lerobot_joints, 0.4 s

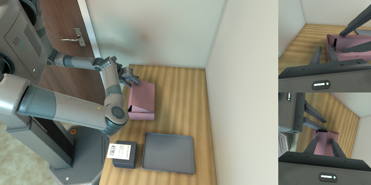R joints 53 6 -95 102 23 -83 16, 517 132 910, 47 19 -86, 88 -16 45, 57. L joints -16 18 -14 111 6 -27 20, 535 202 869, 87 -24 -44, -17 -97 19, 30. Torso joints 898. Base. Camera 512 -639 1794, 2 62 -78, 99 -10 -5
{"right_j1.pos": 53.3, "right_j2.pos": 6.2, "right_j3.pos": -94.6, "right_j4.pos": 101.8, "right_j5.pos": 22.8, "right_j6.pos": -82.6, "right_j7.pos": 16.0, "right_grip.pos": 44, "left_j1.pos": -15.6, "left_j2.pos": 18.0, "left_j3.pos": -13.7, "left_j4.pos": 110.8, "left_j5.pos": 6.2, "left_j6.pos": -27.1, "left_j7.pos": 19.7, "left_grip.pos": 23, "t1.pos": 897.6, "forward.pos": 0.0, "left.pos": 0.0, "turn_left.pos": 0.0}

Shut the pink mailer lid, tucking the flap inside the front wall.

{"right_j1.pos": 50.5, "right_j2.pos": 6.0, "right_j3.pos": -95.1, "right_j4.pos": 96.8, "right_j5.pos": 25.6, "right_j6.pos": -77.4, "right_j7.pos": 14.3, "right_grip.pos": 42, "left_j1.pos": -15.1, "left_j2.pos": 17.9, "left_j3.pos": -14.1, "left_j4.pos": 110.3, "left_j5.pos": 5.9, "left_j6.pos": -28.8, "left_j7.pos": 19.4, "left_grip.pos": 23, "t1.pos": 894.4, "forward.pos": -0.2, "left.pos": 0.0, "turn_left.pos": 0.0}
